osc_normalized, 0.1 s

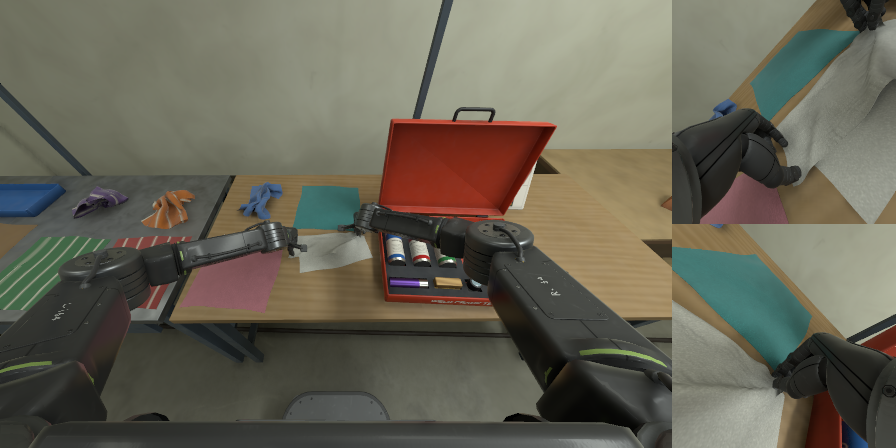R 639 -76 18, 0 0 -100, 100 3 0, 0, tips 12 34 104, 19 42 105, 4 41 105, -11 38 102, -24 40 92. L 570 143 16, -2 0 -100, -100 8 2, 18, tips 12 -18 104, 13 -61 105, 5 -36 63, -8 -33 55, -18 -33 50. Base. Head 0 49. Camera 133 1 642, 66 0 -75, 0 -100 0

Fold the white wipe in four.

[0.000, 0.000, 0.000, 0.000, 0.000, 0.000, 1.00, 0.000, 0.000, 0.000, 0.000, 0.000, 0.000, 0.000, 0.000, 0.000, 0.000, 0.000, 0.000, 0.000, 0.000, 0.000, -0.001, 0.000, -0.011, 0.000, 0.000, 0.000, 0.55, 0.000, 0.000, 0.000, 0.000, 0.000, 0.000, 0.000, 0.000, 0.000, 0.000, 0.000, 0.000, 0.000, 0.000, 0.000, 0.000, 0.000, 0.000, 0.000, 0.000]
